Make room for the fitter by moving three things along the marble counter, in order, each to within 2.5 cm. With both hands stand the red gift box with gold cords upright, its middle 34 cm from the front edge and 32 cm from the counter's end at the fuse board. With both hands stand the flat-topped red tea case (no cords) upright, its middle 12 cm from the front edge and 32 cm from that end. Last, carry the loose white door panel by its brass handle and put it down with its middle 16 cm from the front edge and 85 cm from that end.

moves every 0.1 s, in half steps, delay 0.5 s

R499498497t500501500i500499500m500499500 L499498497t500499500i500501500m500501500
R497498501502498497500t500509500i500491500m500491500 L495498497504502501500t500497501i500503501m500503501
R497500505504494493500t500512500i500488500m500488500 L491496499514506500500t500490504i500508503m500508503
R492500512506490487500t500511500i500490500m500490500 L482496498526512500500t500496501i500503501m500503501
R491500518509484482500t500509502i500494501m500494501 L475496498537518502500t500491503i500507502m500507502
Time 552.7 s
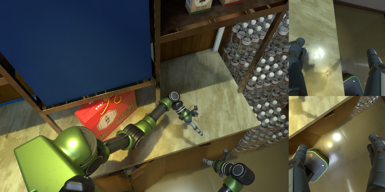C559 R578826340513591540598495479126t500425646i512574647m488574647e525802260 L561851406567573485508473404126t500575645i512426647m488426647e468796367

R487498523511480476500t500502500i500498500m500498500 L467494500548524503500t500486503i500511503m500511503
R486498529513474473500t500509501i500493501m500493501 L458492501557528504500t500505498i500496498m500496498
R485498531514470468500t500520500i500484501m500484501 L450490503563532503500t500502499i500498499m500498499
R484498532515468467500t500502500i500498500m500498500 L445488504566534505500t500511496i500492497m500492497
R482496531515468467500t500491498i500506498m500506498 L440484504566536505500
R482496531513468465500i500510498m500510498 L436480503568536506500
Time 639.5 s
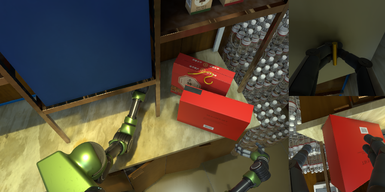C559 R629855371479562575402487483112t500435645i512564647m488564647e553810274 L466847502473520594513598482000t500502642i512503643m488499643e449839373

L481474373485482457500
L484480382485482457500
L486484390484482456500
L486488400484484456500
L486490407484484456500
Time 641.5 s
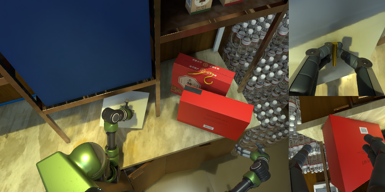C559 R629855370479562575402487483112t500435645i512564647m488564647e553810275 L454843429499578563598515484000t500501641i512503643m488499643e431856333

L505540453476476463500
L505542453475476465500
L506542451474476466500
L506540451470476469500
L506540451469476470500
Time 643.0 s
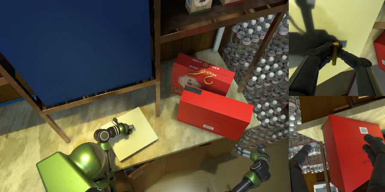C559 R629855370479562575402487483112t500435645i512564647m488564647e553810275 L458866403538588527578453541000t500501641i512503643m488499643e433854299

L498544499487500520500
L499536497486500522500
L498528499487500523500
L499524497486500525500
L499524497486500525500
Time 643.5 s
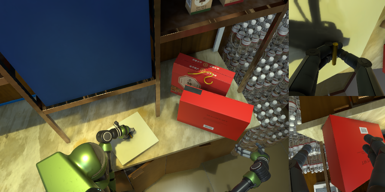C559 R629855370479562575402487483112t500435645i512564647m488564647e553810275 L459876400531593519580464548000t500501641i512503643m488499643e431854299

L498522496487500523500
L497516498492500516500i500520488
L497510498495500511500i500520489
hold
Lm500517491
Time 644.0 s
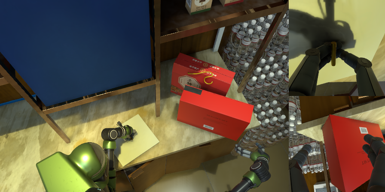C559 R629855370479562575402487483112t500435645i512564647m488564647e553810275 L458884400516598509584481551000t500500641i512501644m488499643e429855304

L499502497
hold
L499504497t500489494i500511496m500509496
L499502497t500501500i500501500m500501500
L499500497t500501500i500499500m500499500
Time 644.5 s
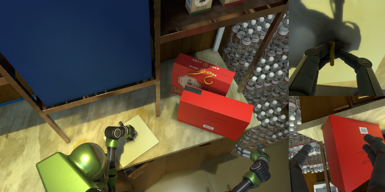C559 R629855370479562575402487483112t500435645i512564647m488564647e553810275 L458886400510599506585488551000t500500640i512501643m488499642e428856305

Lt500503501i500498501m500497501
L498498499t500503501i500496501m500496501
L497496498t500511503i500487503m500490503
L497494498t500522505i500474504m500476504
L497492498t500530506i500464505m500468506
L497490498t500532505i500454503m500460505
L495490497t500527503i500456502m500460504
L495490497t500512501i500458501m500462503
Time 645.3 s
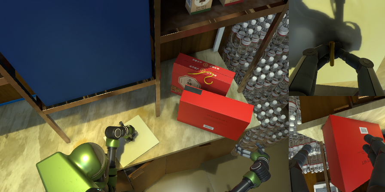C559 R629855370479562575402487483112t500435645i512564647m488564647e553810275 L458886400509599505585489551000t500502639i512500641m488498641e428856305

L495488497t500501500i500461501m500464503
L495484497i500463502m500466504
L493476496t500497500i500464502m500468504
L493466496499500504500t500503500i500460500m500464503
L495454497503500499500i500459500m500463502
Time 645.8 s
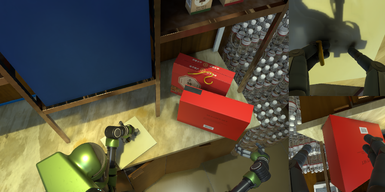C559 R629855370479562575402487483112t500435645i512564647m488564647e553810275 L458884400510599506585488551044t500536645i512475641m488475641e428856306

L497440498507502493500i500460499m500466502
L497426498510502488500t500502500i500465499m500470502
L497418498513502484500i500469498m500474501
L498416499514502483500i500474497m500479500
L500420500513502484500i500480497m500485500
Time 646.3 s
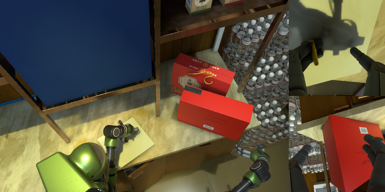C559 R629855370479562575402487483112t500435645i512564647m488564647e553810275 L458879400513599507584486552060t500539645i512461642m488461642e429856306

L501428498512502486500i500488499m500492501
L499438497510500488500i500497500m500500501
L499452497508500491500i500504501m500507502
L498466499506500494500i500511502m500513502
L498480499i500518502m500517501
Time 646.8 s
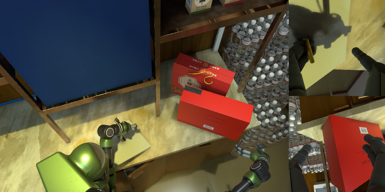C559 R629855370479562575402487483112t500435645i512564647m488564647e553810275 L458864400527595515581469550083t500541645i512440645m488442646e431856307

L498492499i500519501m500516499
Li500516500m500512499
hold
hold
hold
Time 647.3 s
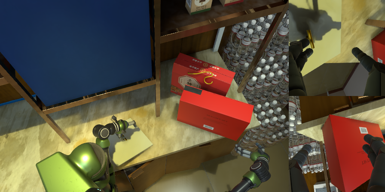C559 R629855370479562575402487483112t500435645i512564647m488564647e553810275 L459853400535591521578459547081t500541645i512441646m488445648e431856308

hold
hold
L498500499
hold
L498500499
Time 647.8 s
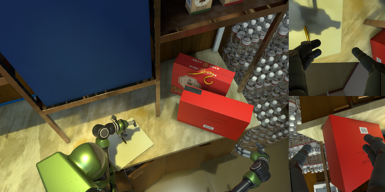C559 R629855370479562575402487483112t500435645i512564647m488564647e553810275 L459853401535591521578459547065t500541645i512459647m488459647e431856308

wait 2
L490514493t500492500i500508500m500508500
L483530489499496502500t500488500i500512500m500512500
L473548482498494503500t500488500i500512500m500512500
L468558476497492505500t500488500i500512500m500513500
L463566473497492505500t500495500i500504500m500504500
L460570474497492505500t500496499i500503499m500504499
L462570475497492505500t500497500i500503500m500504500
L465564477497492505500t500495500i500505500m500506500
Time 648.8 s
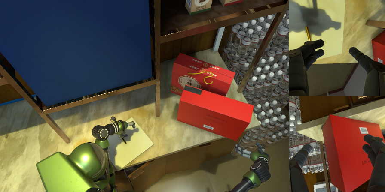C559 R629855370479562575402487483112t500435645i512564647m488564647e553810275 L457857400534592521578460549045t500532645i512469647m488469647e432855305

L470556480497492505500
L477546485t500499500i500501500m500502500
L485538490t500496499i500503499m500504499
L492534495t500500501i500502500m500500499
L495532497t500500501
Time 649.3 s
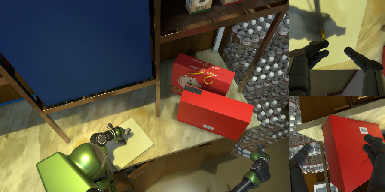C559 R629855370479562575402487483112t500435645i512564647m488564647e553810275 L450869395530593521576464553031t500524645i512475646m488476647e435853296

L498528499t500501500m500499500
L498518499
hold
L498502499
Lt500497500i500504500m500503500
